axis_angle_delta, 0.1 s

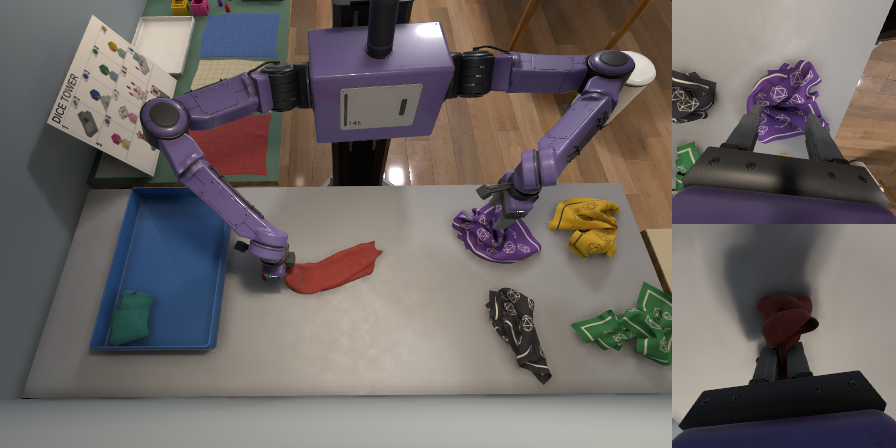R 459 -288 808, 0 0 -100, -99 13 0, 14. L 391 287 932, 0 0 -100, -99 12 0, 61. Base. Camera 766 -151 1757, -42 2 -91, 8 100 -1

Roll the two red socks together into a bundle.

right position: 0.0 -0.1 -0.5; rotation: -0.03 0.01 1.00 0.3; gripper: 1.0
